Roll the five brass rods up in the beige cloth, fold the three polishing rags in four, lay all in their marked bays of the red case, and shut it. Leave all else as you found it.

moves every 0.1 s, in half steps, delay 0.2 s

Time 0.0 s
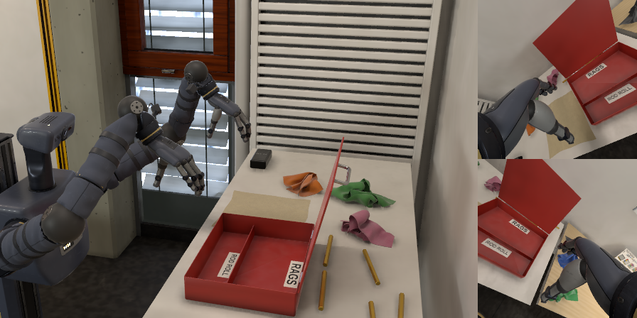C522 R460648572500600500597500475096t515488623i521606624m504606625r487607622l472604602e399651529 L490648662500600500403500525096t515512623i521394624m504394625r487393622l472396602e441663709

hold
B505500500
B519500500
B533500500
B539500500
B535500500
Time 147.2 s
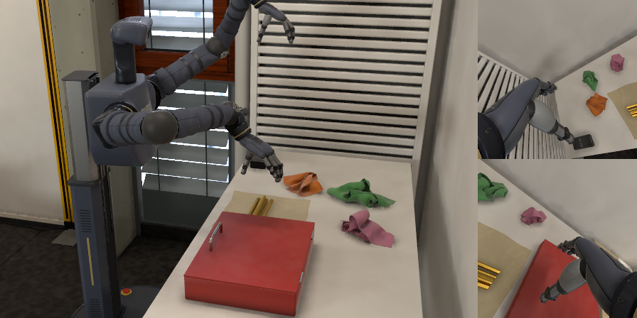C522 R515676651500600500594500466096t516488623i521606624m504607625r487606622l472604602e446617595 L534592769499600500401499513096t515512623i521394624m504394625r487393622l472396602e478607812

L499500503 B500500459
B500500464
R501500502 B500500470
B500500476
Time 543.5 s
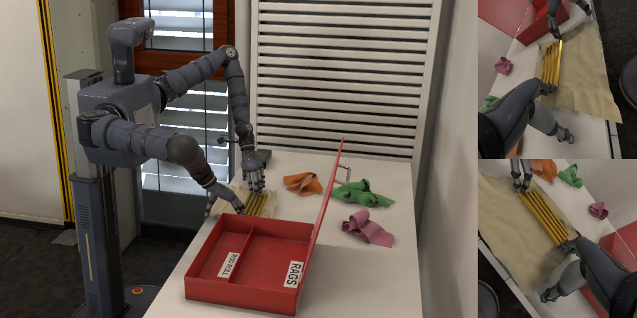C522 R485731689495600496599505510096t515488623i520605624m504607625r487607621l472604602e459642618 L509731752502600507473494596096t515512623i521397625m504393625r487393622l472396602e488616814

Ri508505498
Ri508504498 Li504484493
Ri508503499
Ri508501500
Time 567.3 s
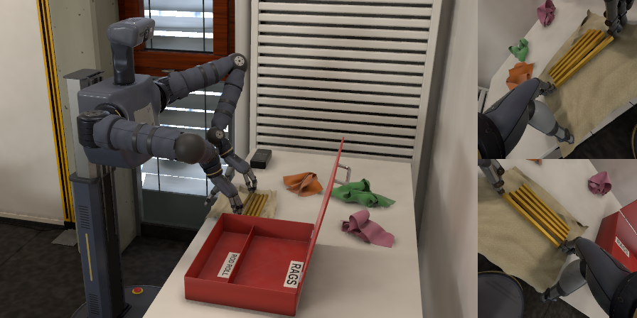C522 R484728695475597500595524482096t515488623i520606624m504606625r487607621l472604602e463644625 L498731746497600506408495538096t515512623i520395624m504394625r487393622l472396602e497622803

hold
Ri503500500
hold
Ri504501500 Li503498499
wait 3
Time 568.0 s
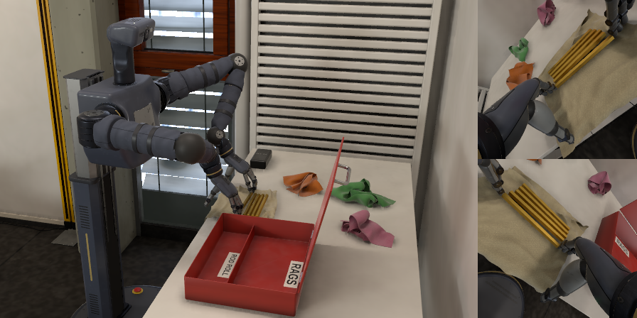C522 R484728695475597500595524481096t515488623i520605624m504606625r487607621l472604602e463644625 L498731746497600506407495537096t515512623i521395624m504394625r487393622l472396602e497622803

hold
Li504495498
Li504494498
Li504493498m500499500
hold
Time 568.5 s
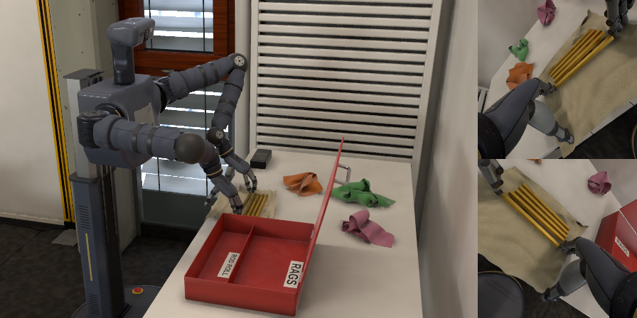C522 R484728695475597500595524481096t515488623i521606624m504606625r487607621l472604602e463644625 L498731746497600506407495537096t515512623i521397625m504394625r487393622l472396602e497622803

hold
R500500504 L498500497m499500500
R501500506 L499500494
R501498506
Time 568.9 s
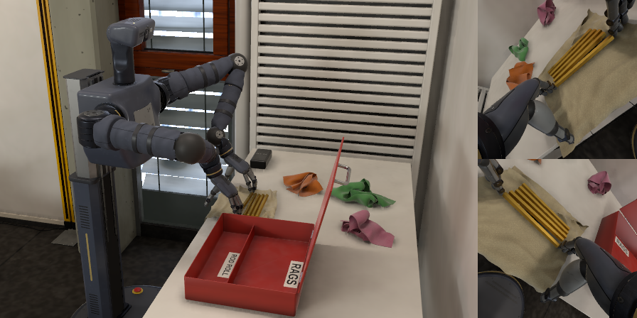C522 R484728695475597500595524481096t515488623i521606624m504606625r487607621l472604602e463644625 L498731746497600506407495537096t515512623i521393624m504393625r487393622l472396602e497622803

R501496506 L499496494
R503488505i504501499 L499488494e500486491
R503478505 L500478493i504498499
R505476504 L500476493m501500500
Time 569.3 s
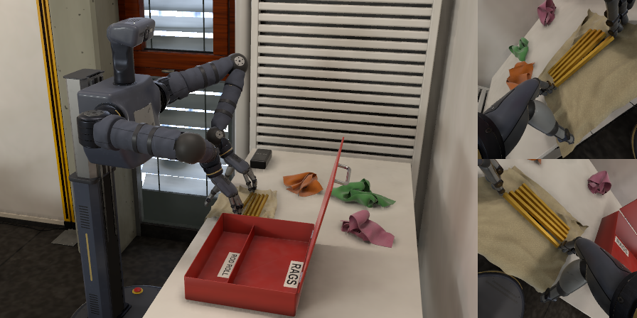C522 R484728695475597500595525481096t515488623i520605624m504606625r487607621l472604602e463644626 L498731746497600506407494537096t515512623i520393624m503393625r487393622l472396602e497622803

R508480502i505502499 L505480493
R521486500i505500500 L515486489i505498500
R534492495i504498501 L526492485i506499500
R539496492i504496502 L533496481
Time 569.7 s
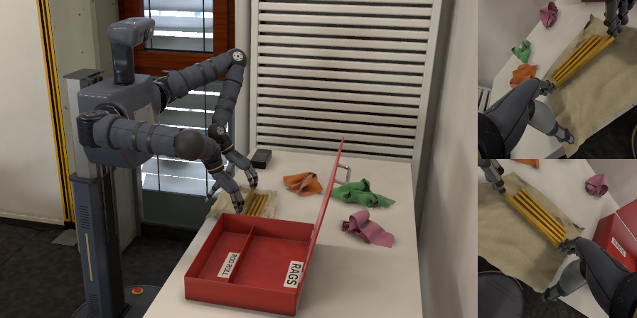C522 R486724695475597500595525481096t515488623i520605624m504606625r487607621l472604602e463641625 L500727746496600507407494537096t515512623i520393623m504393625r487393622l472396602e496618802

R541496491i504495502 L533498481i506500499
R537498493i504496501 L531498482i506500500
R534498495i505497501 L528498484i505501500
R526500497i505498501 L521500488i505502501
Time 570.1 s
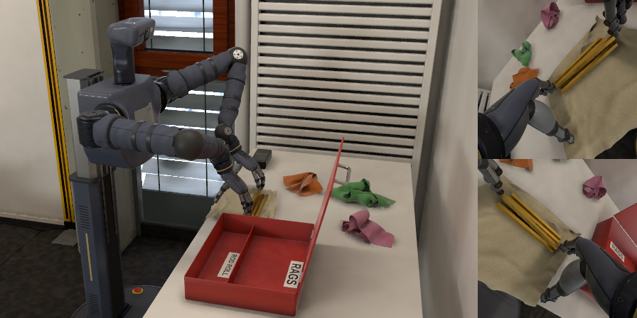C522 R494724692474597500595525481096t515488623i520598626m504606625r487607621l472604602e462640624 L507727743496600507407494537096t515512623i521395624m504393625r487393622l472396602e497615800

R517504502i504498501 L513504490i505504501e505498488
R509506504i504500500 L507506492i504503501
R505506504i504502499 L501506495i504503501
R503504505i504505499 Li504503501
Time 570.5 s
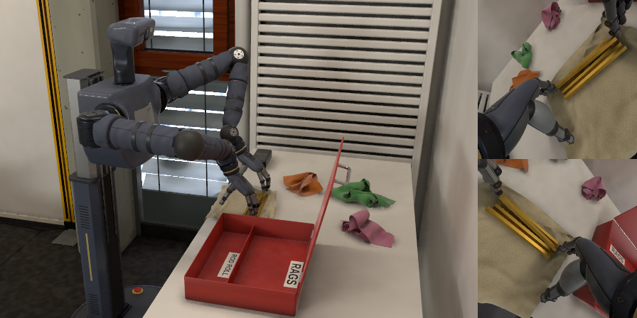C522 R499725691474597500595525481096t515488623i521593627m504606625r487607621l472604602e462641624 L511727742497600507407494537096t515512623i521399625m504393625r487393622l472396602e498615797

Ri504504500 Li504503501
L499504494i504503501
Ri504505499 Li504503501
Ri504506498
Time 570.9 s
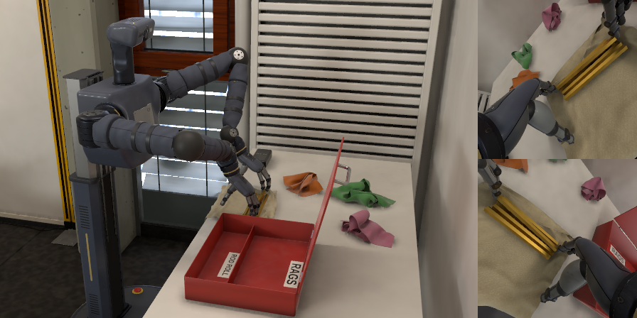C522 R499725691475597500595524481096t516488623i521594627m504606625r487607621l472604602e462641624 L512728741497600506407495537096t515512623i521403626m504393625r487393622l472396602e498615797

Ri504508498
Ri504507498
Li504499500
Ri504504499
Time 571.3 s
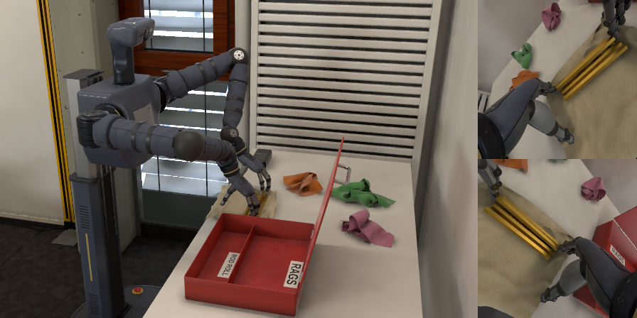C522 R499725691475597500595524481096t516488623i521598626m504606625r487607621l472604602e462641624 L512728741497600506407495537096t515512623i521406627m504393625r487393622l472396602e498616797

Ri504502500 Li504498500
Ri504501500
Li504498500
hold
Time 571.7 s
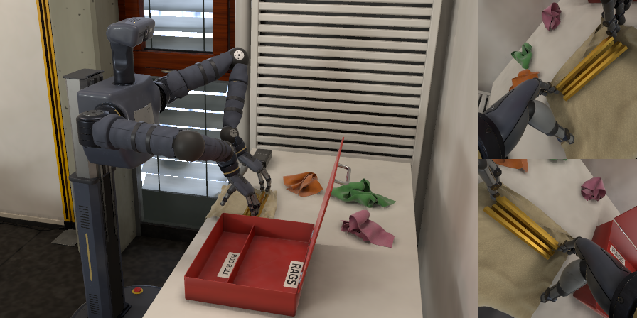C522 R499725691475597500595524481096t515488623i521600626m504606625r487607621l472604602e462641624 L512728741497600506407495537096t515512623i521406627m504393625r487393622l472396602e498616797

Ri504501500 Li504497499
hold
Ri504500500
Li504498500
hold
Ri504500500
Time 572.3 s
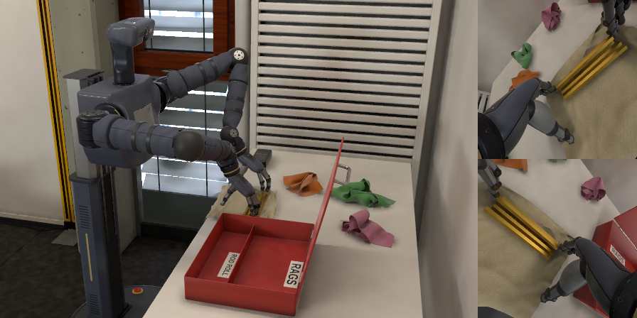C522 R499725691475597500595524481096t515488623i520599626m504606625r487607621l472604602e462641624 L512728741497600506407495537096t515512623i521406626m504393625r487393622l472396602e498616797

Ri504499500
Ri504498501
Ri504499500 Li504497500
hold
Ri504499500 Li504496499
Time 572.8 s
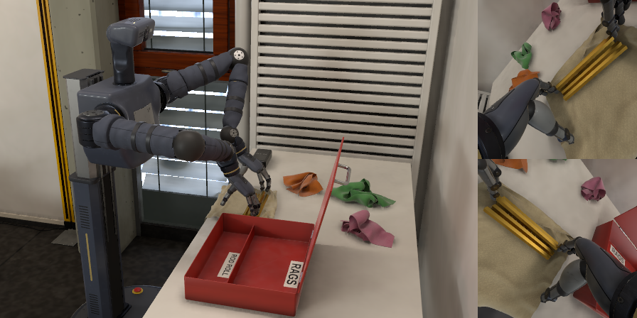C522 R499725691475597500595524481096t515488623i521598626m504606625r487607621l472604602e462641624 L512728741497600506407495537096t515512623i521406627m504393625r487393622l472396602e498616797

Ri504497501 Li504495499
Ri504496502
hold
Ri504499500 Li505496499
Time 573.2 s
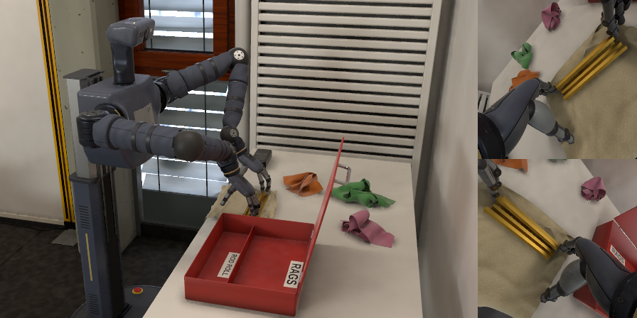C522 R499725691475597500595524481096t515488623i520596626m504606625r487607621l472604602e462641624 L512728741497600506407495537096t515512623i521404627m504393625r487393622l472396602e498616797

Ri504502499
Ri505504499
Ri505505499
hold
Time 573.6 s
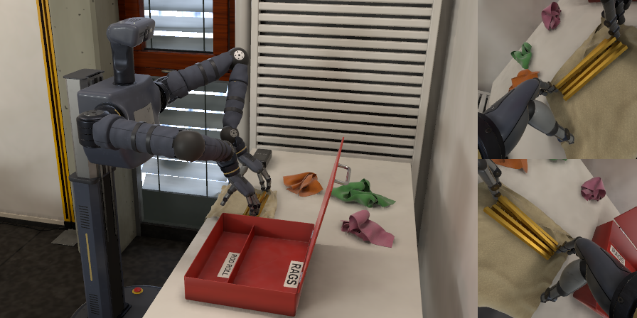C522 R499725691475597500595524481096t515488623i520593627m504606625r487607621l472604602e462641624 L512728741497600506407495537096t515512623i521401626m504393625r487393622l472396602e498616797

hold
hold
hold
Li504499499
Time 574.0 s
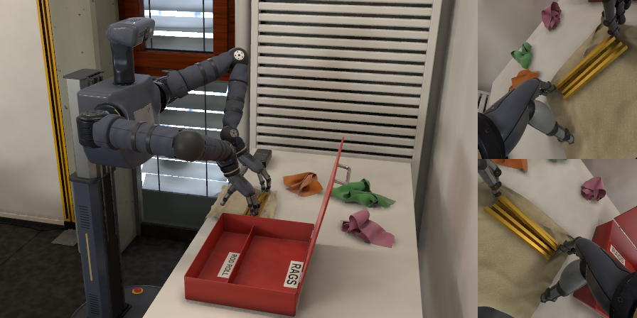C522 R499725691475597500595524481096t515488623i521596626m504606625r487607621l472604602e462641624 L512728741497600506407495537096t515512623i521400626m504393625r487393622l472396602e498616797

hold
R503500505 L500500496i504499500
L501500495i504499500
R505500504 L503498494i504500501
R506500503 L503498494i504501500
R507500505i504502500 L503498494i504501500
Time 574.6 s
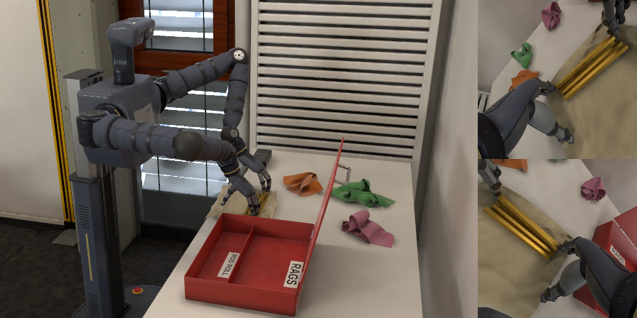C522 R499725690475597500595524481096t515488623i521596626m504606625r487607621l472604602e462641624 L512728741497600506407495537096t515512623i521401626m504393625r487393622l472396602e498616797

R507500505i504501500 L503498494i504500500
Li504501501
Li504502501
R501500506i504501500 Li504501501
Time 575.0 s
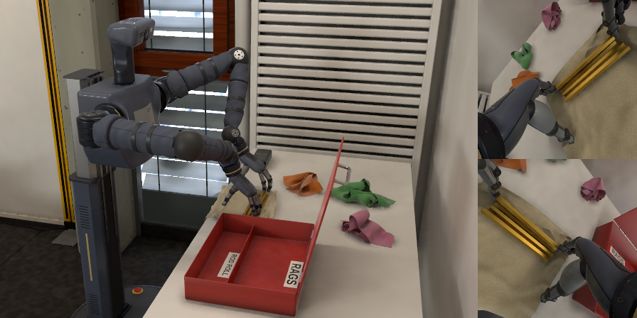C522 R501725690475597500595524481096t515488623i521596626m504606625r487607621l472604602e462641624 L513728741497600506407495537096t515512623i521404626m504393625r487393622l472396602e498615796

Ri504501500 L500500496i504498499
Li504496499
Li504495499
Li504495499
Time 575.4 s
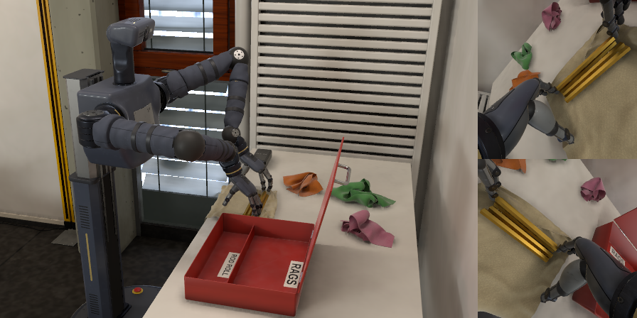C522 R501725690475597500595524481096t515488623i521595627m504606625r487607621l472604602e462641625 L513728741497600506407495537096t515512623i521407627m504393625r487393622l472396602e498615796

Ri504502500
hold
Ri503502500 Li504496499
Ri504503499
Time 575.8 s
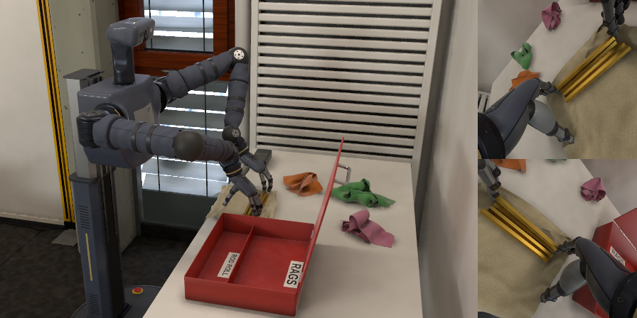C522 R501725690475597500595524481096t515488623i521595627m504606625r487607621l472604602e462641625 L513728741497600506407495537096t515512623i521405626m504393625r487393622l472396602e498615796

R498500504 Li504497500
Ri504504499 L498498497
R496500500 L498498501i504499500
R494500497 L497498506i503499500
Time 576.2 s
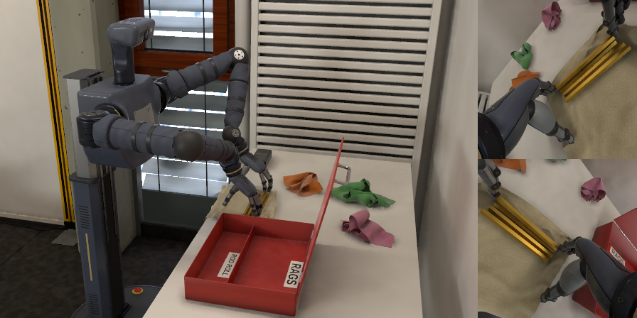C522 R501725690475597500595524481096t515488623i521596626m504606625r487607621l472604602e462641624 L513728741497600506407494537096t515512623i521403626m504393625r487393622l472396602e498615796

R493498492i502501500 L496498509
R492498491i501500500 L497498511i501500500
R490500490i499500500 L494500513i499496499
R485500495i498505499 L489500513i498493498
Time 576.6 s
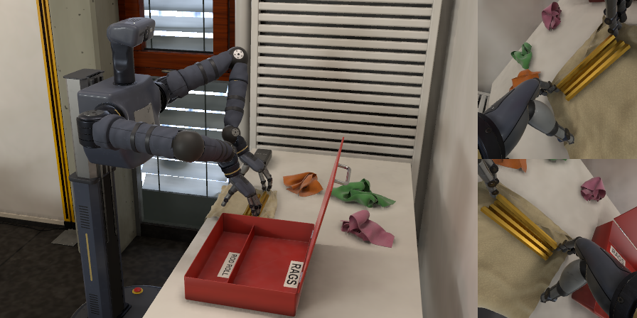C522 R500725689475597500595524482096t515488623i524599626m504606625r487607621l472604602e462641623 L513728742497600506408495538096t515512623i524402626m504393625r487393622l472396602e497615798

R475500501i498506498 L477500513i497492498
R465502506 L466500513
R464504509i499502499 L465502511
R470504508 L470504508e500508507
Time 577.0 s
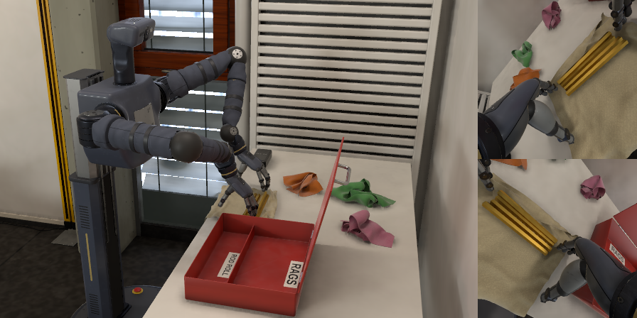C522 R496725688475597501595525482096t515488623i522604625m504606625r487607621l472604602e461641621 L510728745497600506408495538096t515512623i522396625m504393625r487393622l472396602e495616802

R481508506 L479508503
R490512506 L486514499
R494512506 L494514497
R498510504 L497512495
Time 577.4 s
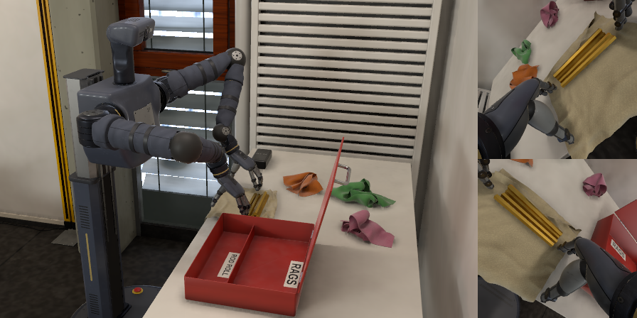C522 R490726690475597500595524482096t515488623i521602625m504606625r487607621l472604602e461641621 L504729747497600506408495538096t515512623i521394624m504393625r487393622l472396602e495618804

L498506497
hold
hold
L500500500
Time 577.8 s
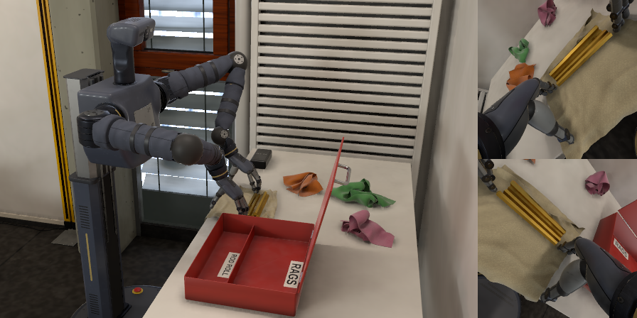C522 R489728691475597500595525482096t515488623i521603625m504606625r487607621l472604602e461643622 L503731746497600506408495538096t515512623i521394624m504393625r487393622l472396602e497621803

hold
R500500500
hold
hold
hold
hold
Ri500503499
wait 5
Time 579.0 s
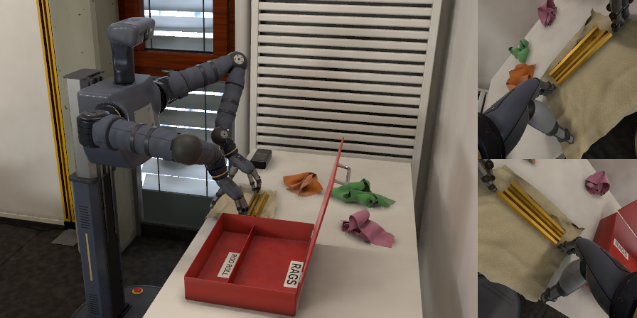C522 R489728691475597500595525482096t515488623i521604625m504606625r487607621l472604602e461643622 L503731746497600506408495538096t515512623i521394624m504393625r487393622l472396602e497621803

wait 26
R503500501 L502500499
R505500501 L502500496
R507500505 L501500495
R507500508 L500500493
R503500510 L500500491
R503500510 L497500490
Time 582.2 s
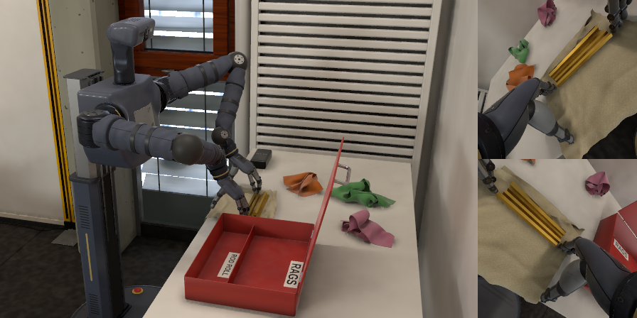C522 R490728691475597500595525482096t515488623i521604625m504606625r487607621l472604602e462643623 L503731746497600506408495538096t515512623i521394624m504393625r487393622l472396602e497621802

R502500508 L498500492
R502498508i501502499 L498498492i502500500
R501494506i502503499 L499494494
R500490504 L499490494
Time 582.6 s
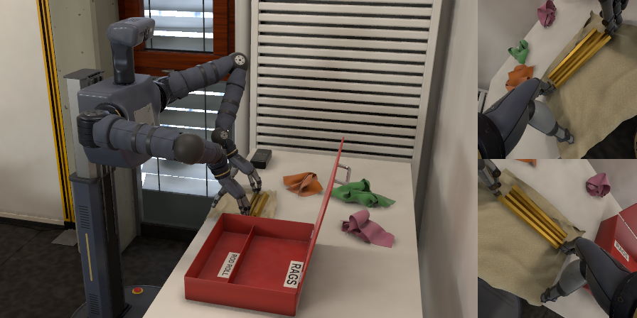C522 R491728693475597500595524482096t515488623i519604625m504606625r487607621l472604602e462643624 L503731744497600506408495538096t515512623i519395624m504393625r487393622l472396602e498621801

R500480504i504505498 L498482497i504497499
R502474503 L500474496
R508480502i505504499 L506480494i505497499
R516490500i505505498 L514490492i505497499
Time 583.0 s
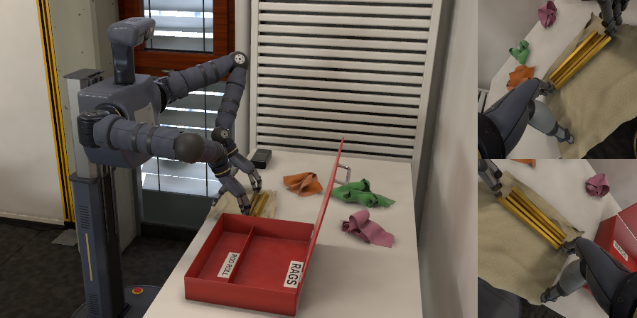C522 R491726693475597500595525481096t515488623i518604625m504606625r487607621l472604602e462642625 L503729744496600507407494537096t515512623i519396625m504393625r487393622l472396602e497619801

R526494497i506506498 L524494489i506497499e501484486
R530496497 L527496487
R522500499i506505498 L521500488i506497499
R513504502i506504499 L513504490
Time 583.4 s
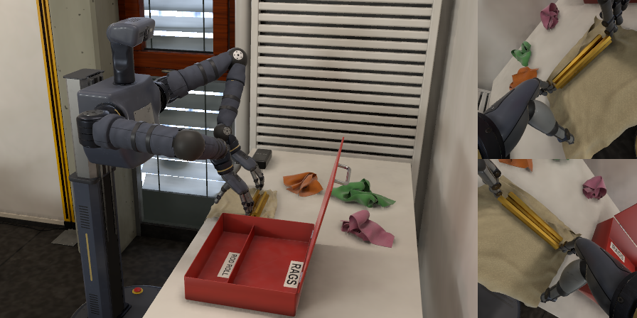C522 R494724692475597500595525481096t515488623i519605624m504606625r487607621l472604602e462641624 L506727743496600506407494537096t515512623i519395624m504393625r487393622l472396602e497616800

R507506505i507503499 L506506494i506499499
R506504506 L503506494i506500500
R501502506 Li506503501
Ri507501500 L497500495i506506503
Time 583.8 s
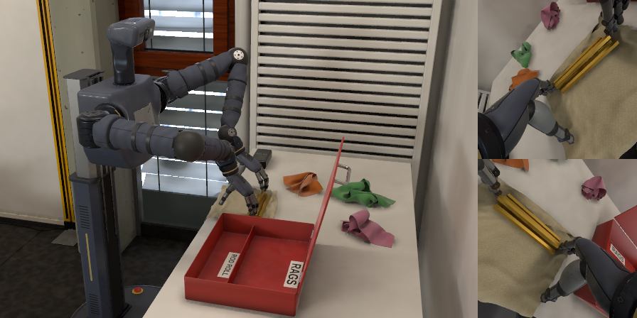C522 R498725691475597500595525480096t515488623i520608623m504606625r487607621l472604602e462641624 L510728742496600507407494537096t515512623i520395624m504393625r487393622l472396602e497616798

Ri507500500 Li506507503
hold
Ri507499501
Ri507499501 Li505502500
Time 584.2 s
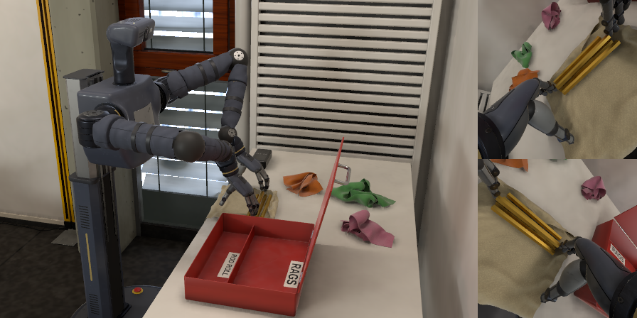C522 R498725691475597500595524480096t515488623i520608623m504606625r487607621l472604602e462642624 L510728742497600506407495537096t515512623i521399625m504393625r487393622l472396602e498616798

Ri507498501 Li505500500
Ri507498501
Ri507498501
hold
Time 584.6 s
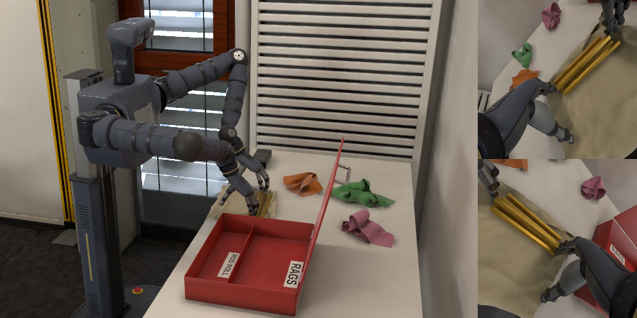C522 R498725691475597500595524480096t515488623i521608624m504606625r487607621l472604602e462642624 L510728742497600506407495537096t515512623i521402626m504393625r487393622l472396602e498616798

Ri506497501
hold
Li506499499
hold
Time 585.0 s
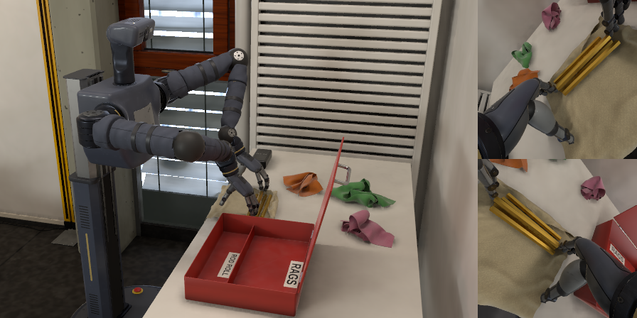C522 R498725691475597500595524480096t515488623i521607624m504606625r487607621l472604602e462642624 L510728742497600506407495537096t515512623i521402626m504393625r487393622l472396602e498617798

hold
Li505499500
Li505500501
Li505502501
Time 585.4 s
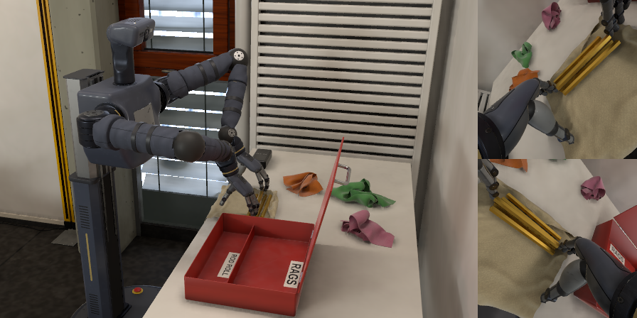C522 R498725691475597500595524480096t515488623i521606624m504606625r487607621l472604602e462642624 L510728742497600506407495536096t515512623i521402625m504393625r487393622l472396602e498617798

Li505503501
hold
Li505503501
hold
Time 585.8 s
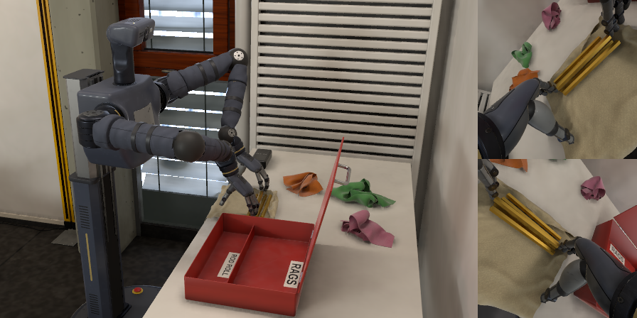C522 R498725691475597500595524480096t515488623i521606624m504606625r487607621l472604602e462642624 L510728742497600506407495536096t515512623i521403626m504393625r487393622l472396602e498617798

Ri506498500
R498498508i506497501 L495500496i505501500
R496498509i506496501 L495498496i505500500
R493498508i506495501 L494496494i505499500
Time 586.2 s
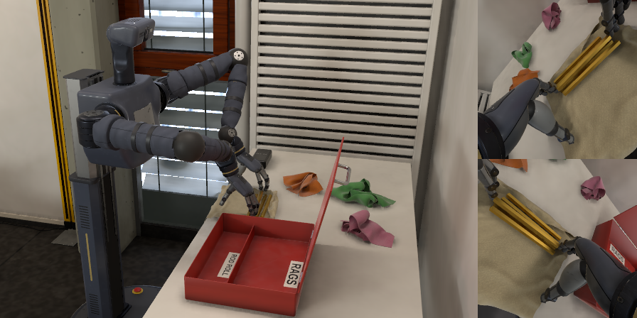C522 R498725691475597500595524480096t515488623i521605624m504606625r487607621l472604602e462642624 L510728742497600506407495537096t515512623i521404627m504393625r487393622l472396602e498616798

R490496510i505495501 L493496495i504499500
R485498511i505495502 L491498496i504498500
R485498511i504494502 L491500496i504497499
R489500509 Li505496499
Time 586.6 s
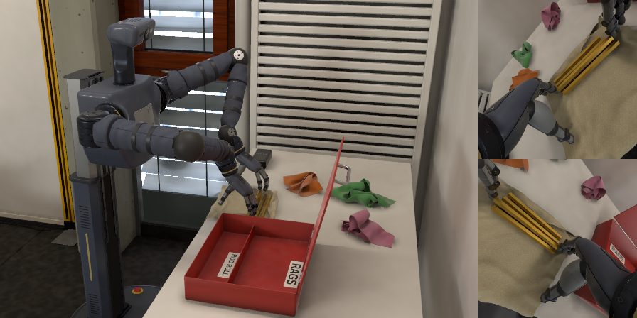C522 R497725691475597500595524480096t515488623i521600625m504606625r487607621l472604602e462641624 L509728742497600506407495537096t515512623i521406627m504393625r487393622l472396602e497616798

R493502508i505498500 L495502496i505496499
R495504507 L495504496
Ri504501500
Ri504502500 Li504498500
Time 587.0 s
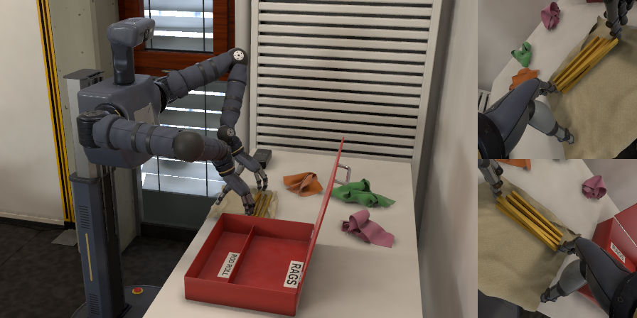C522 R495725692475597500595524480096t515488623i521594627m504606625r487607621l472604602e462642624 L509728742497600506407495537096t515512623i521404626m504393625r487393622l472396602e497617799

R500502507i504501500 Li504499500
Ri504500500 Li504500500
Li504499500
Ri504502500 Li504499500
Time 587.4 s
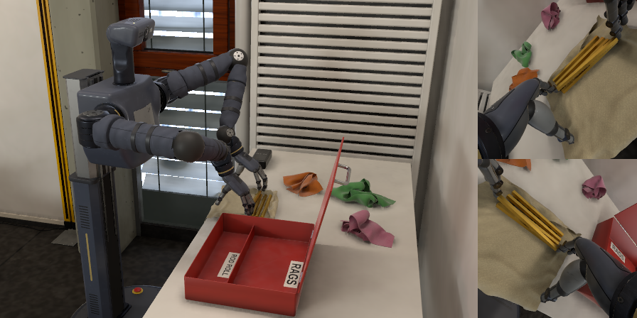C522 R495725692476597500595524480096t516488623i521595627m504606625r487607621l472604602e462642624 L508728742497600506407495537096t515512623i521403626m504393625r487393622l472396602e497617799

L497502495
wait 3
R499502505i504502499 L498502497
R498502504i504503499 L497502499i504498499
R497502499 L498502501
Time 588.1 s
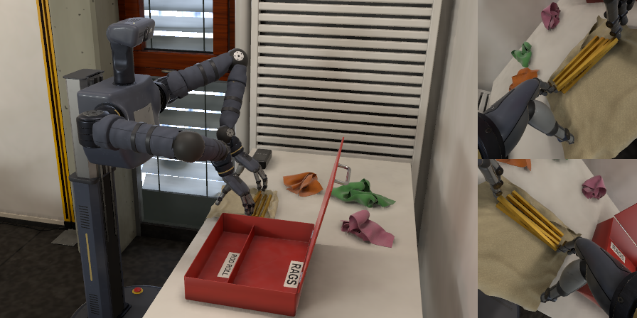C522 R495725692476597500595524480096t516488623i521596627m504606625r487607621l472604602e462642624 L508728742497600506407495537096t515512623i521403626m504393625r487393622l472396602e497617799

R497502495 L499502505i503499500
R498502492 L500500509
R496500489i502501500 L500500512i501501501
R496498489i501500500 L501498511i500502500
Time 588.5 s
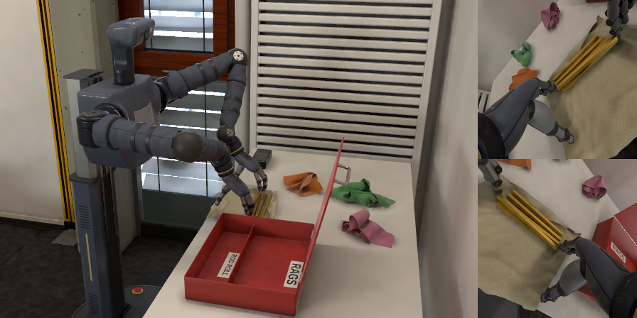C522 R494725691476597500595524481096t516488623i523597626m504606625r487607621l472604602e462642623 L508728743497600506407495537096t515512623i523402626m504393625r487393622l472396602e497617800

R497498490i498502500 L500496509i498495499
Ri497506499 Li498493498
Ri497507498 L501500502i498493498
Li499497499
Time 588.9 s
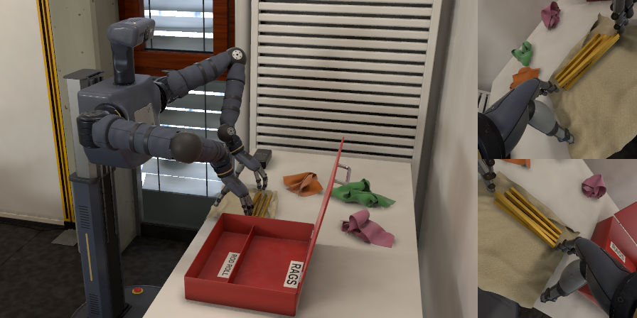C522 R493725689475597500595524482096t516488623i524598626m504606625r487607621l472604602e461641621 L509728745497600506408495538096t515512623i523402626m504393625r487393622l472396602e495616803

hold
hold
hold
hold
